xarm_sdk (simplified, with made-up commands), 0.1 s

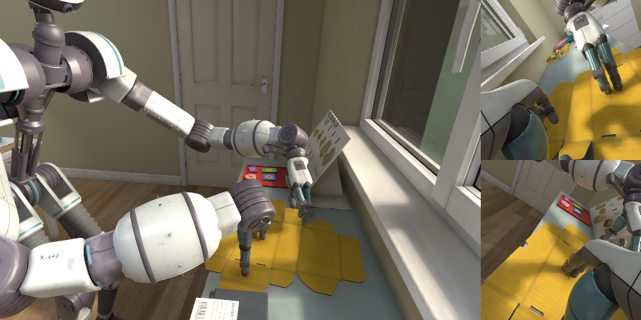R 729 -72 820, 2 3 -100, -1 100 3, 119, tips 23 -14 150, 30 130 154, 6 130 154. L 831 120 847, 9 -19 -98, -38 90 -21, 36, tips 22 -20 141, 23 -98 144, 8 -54 93. Base. Camera 858 -682 1346, -24 89 -39, 96 27 1
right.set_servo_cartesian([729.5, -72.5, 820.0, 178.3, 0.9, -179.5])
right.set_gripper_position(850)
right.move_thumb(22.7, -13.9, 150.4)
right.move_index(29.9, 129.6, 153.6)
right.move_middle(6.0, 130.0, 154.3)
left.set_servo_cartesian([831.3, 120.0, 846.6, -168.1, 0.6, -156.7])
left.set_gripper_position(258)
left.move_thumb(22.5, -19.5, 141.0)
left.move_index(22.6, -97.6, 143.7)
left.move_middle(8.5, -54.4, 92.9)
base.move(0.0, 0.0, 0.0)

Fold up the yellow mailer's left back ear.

right.set_servo_cartesian([728.6, -72.8, 799.8, 180.1, -0.2, -180.1])
right.set_gripper_position(775)
right.move_thumb(25.7, -9.4, 151.3)
right.move_index(30.0, 129.5, 153.6)
right.move_middle(3.7, 128.3, 156.0)
left.set_servo_cartesian([832.5, 102.8, 851.6, -167.6, 0.1, -156.4])
left.set_gripper_position(234)
left.move_thumb(27.3, -22.9, 140.4)
left.move_index(22.6, -98.2, 143.4)
left.move_middle(8.4, -54.4, 92.8)
